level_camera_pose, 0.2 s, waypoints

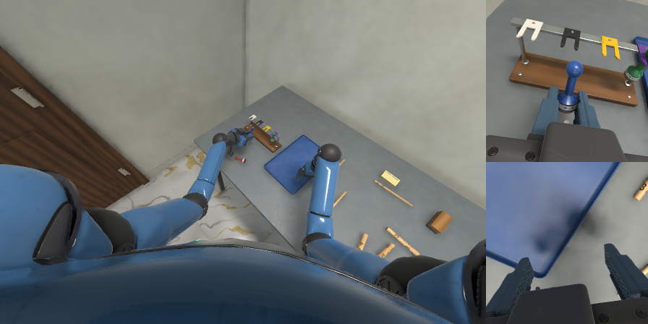R 310 727 338, 0 100 0, 99 0 -14, 94. L 37 721 609, 62 52 59, 69 0 -72, 24. Camera 1576, 0 86 52, 100 0 0
R577682335500600500599500486094 L509680402562552559569500428024

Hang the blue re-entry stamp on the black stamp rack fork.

L508680405568542560566500425013
